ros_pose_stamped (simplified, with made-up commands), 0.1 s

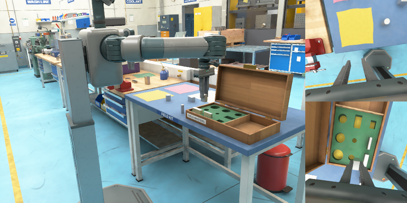R 589 -186 140, 0 0 -100, -98 -19 0, 24. L 360 440 248, 0 0 -100, 15 -99 0, 41. Base. Camera -264 -1387 566, 38 88 -30, 91 -41 -5
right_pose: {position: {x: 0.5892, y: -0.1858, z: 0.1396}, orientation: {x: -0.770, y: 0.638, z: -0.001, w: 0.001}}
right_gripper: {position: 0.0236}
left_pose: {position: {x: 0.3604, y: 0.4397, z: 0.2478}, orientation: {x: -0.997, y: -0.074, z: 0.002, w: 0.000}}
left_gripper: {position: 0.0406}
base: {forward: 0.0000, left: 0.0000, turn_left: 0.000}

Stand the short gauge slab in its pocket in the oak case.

right_pose: {position: {x: 0.5801, y: -0.2520, z: 0.1409}, orientation: {x: -0.765, y: 0.644, z: -0.001, w: -0.002}}
right_gripper: {position: 0.0133}
left_pose: {position: {x: 0.3602, y: 0.4397, z: 0.2478}, orientation: {x: -0.997, y: -0.074, z: 0.002, w: 0.000}}
